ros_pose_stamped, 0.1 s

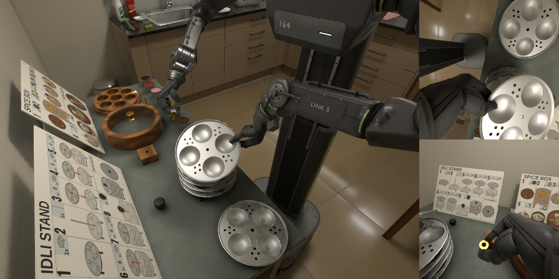R 393 -283 159, 20 54 -82, 94 -33 1, 9, tips 12 19 105, 14 44 106, 5 38 53, -8 36 47, -18 35 43. L 360 -25 177, 59 -68 -44, 44 -19 88, 0, tips 15 -35 104, 17 -47 103, 6 -44 103, -9 -32 49, -18 -35 43. Base. Camera 746 297 632, -50 -55 -67, -72 69 -2
right_pose: {position: {x: 0.3925, y: -0.2826, z: 0.1590}, orientation: {x: -0.778, y: -0.551, z: -0.248, w: 0.172}}
right_gripper: {position: 0.0089}
right_thumb: {thumb_x: 0.0124, thumb_y: 0.0193, thumb_z: 0.1046}
right_index: {index_x: 0.0138, index_y: 0.0438, index_z: 0.1056}
right_middle: {middle_x: 0.0053, middle_y: 0.0379, middle_z: 0.0530}
right_ring: {ring_x: -0.0083, ring_y: 0.0358, ring_z: 0.0473}
right_little: {little_x: -0.0184, little_y: 0.0348, little_z: 0.0431}
left_pose: {position: {x: 0.3596, y: -0.0247, z: 0.1766}, orientation: {x: 0.760, y: 0.380, z: 0.132, w: 0.510}}
left_gripper: {position: 0.0000}
left_thumb: {thumb_x: 0.0149, thumb_y: -0.0349, thumb_z: 0.1042}
left_index: {index_x: 0.0173, index_y: -0.0466, index_z: 0.1034}
left_middle: {middle_x: 0.0063, middle_y: -0.0436, middle_z: 0.1035}
left_ring: {ring_x: -0.0087, ring_y: -0.0321, ring_z: 0.0490}
left_little: {little_x: -0.0183, little_y: -0.0349, little_z: 0.0430}
base: {forward: 0.0000, left: 0.0000, turn_left: 0.000}

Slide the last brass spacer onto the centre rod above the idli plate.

right_pose: {position: {x: 0.3896, y: -0.2768, z: 0.1671}, orientation: {x: -0.721, y: -0.623, z: -0.230, w: 0.196}}
right_gripper: {position: 0.0000}
right_thumb: {thumb_x: 0.0137, thumb_y: 0.0351, thumb_z: 0.1007}
right_index: {index_x: 0.0153, index_y: 0.0350, index_z: 0.1017}
right_ring: {ring_x: -0.0084, ring_y: 0.0350, ring_z: 0.0479}
right_little: {little_x: -0.0181, little_y: 0.0348, little_z: 0.0433}
left_pose: {position: {x: 0.3596, y: -0.0244, z: 0.1768}, orientation: {x: 0.760, y: 0.380, z: 0.133, w: 0.511}}
left_gripper: {position: 0.0001}
left_thumb: {thumb_x: 0.0136, thumb_y: -0.0598, thumb_z: 0.0912}
left_index: {index_x: 0.0177, index_y: -0.0381, index_z: 0.1004}
left_middle: {middle_x: 0.0034, middle_y: -0.0311, middle_z: 0.0955}
left_ring: {ring_x: -0.0089, ring_y: -0.0329, ring_z: 0.0488}
left_little: {little_x: -0.0179, little_y: -0.0349, little_z: 0.0429}
base: {forward: -0.0002, left: -0.0001, turn_left: 0.000}
